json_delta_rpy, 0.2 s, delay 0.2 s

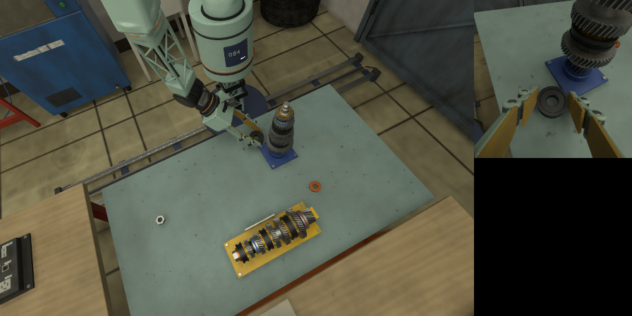R 553 -128 772, 38 55 -74, 82 -57 0, 63. Camera 1006 -376 1618, -42 14 -90, 45 89 -7

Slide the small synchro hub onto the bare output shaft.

{"arm": {"position": {"x": -1.3, "y": -0.9, "z": 28.4}, "grip": 0.29}}
